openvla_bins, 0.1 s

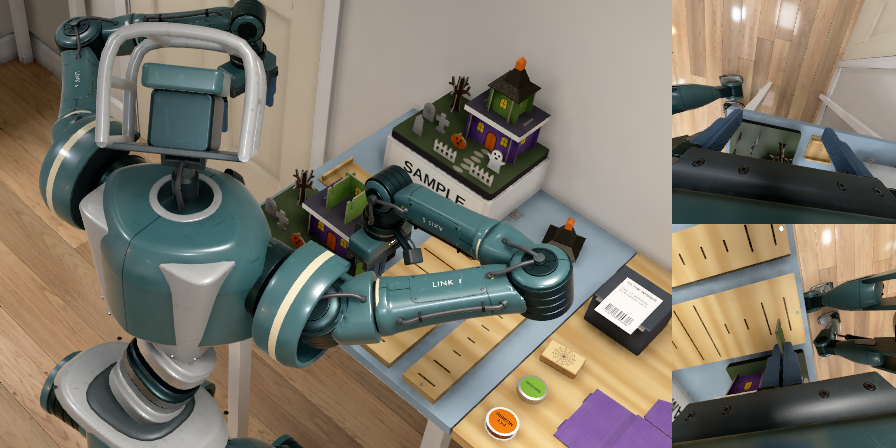R 64 90 1619, -9 70 71, -69 47 -55, 2. L -175 -218 1827, -9 70 71, 69 -47 55, 110. Base. Camera 1320, 9 -70 -71

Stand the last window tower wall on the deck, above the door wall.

124 110 133 128 128 128 0 128 128 128 128 128 128 255 128 128 128
